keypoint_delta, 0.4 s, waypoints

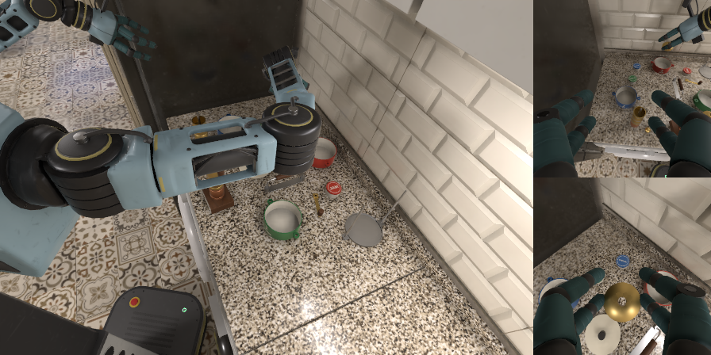R 104 533 755, 24 76 60, 93 0 -37, 39, tips 19 -28 131, 19 27 131, -19 28 131, -19 -29 131. L -312 401 758, 72 58 37, 46 0 -89, 67, tips 19 42 131, 19 -42 131, -19 -42 131, -19 42 131. Base. Camera 813, 4 79 61, 100 -5 0

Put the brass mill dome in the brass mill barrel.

R369507461429500488447500534t500500499i500500501m500483495r500518495 L500500500502499496497499504t500500500i500500500m500500500r500500500
